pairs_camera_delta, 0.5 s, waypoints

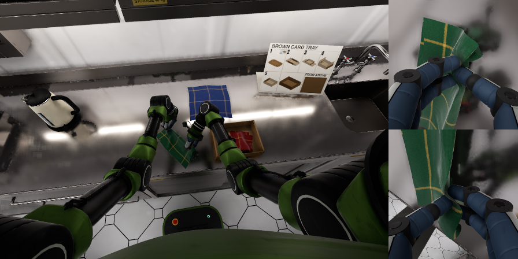R -19 93 940, -19 64 74, 64 -49 59, 0, tips 0 -9 144, 12 3 147, -12 2 145. L -146 -7 995, -18 65 74, 64 -49 59, 0, tips 0 9 144, 12 -1 146, -12 -2 146. Base. Camera 927, 0 -48 -88

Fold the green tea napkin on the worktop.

R: position x=+20 y=-6 z=+29 rotation rx=+1.1 ry=+1.0 rz=-0.5 thumb thumb_x=+0 thumb_y=+28 thumb_z=-17 index index_x=+0 index_y=-25 index_z=-15 middle middle_x=+0 middle_y=-20 middle_z=-12 | L: position x=+19 y=-6 z=+28 rotation rx=-0.3 ry=-0.7 rz=+0.0 thumb thumb_x=+0 thumb_y=-28 thumb_z=-18 index index_x=+0 index_y=+23 index_z=-14 middle middle_x=+0 middle_y=+21 middle_z=-12 | base forward=+0 left=+0 turn_left=+0.0
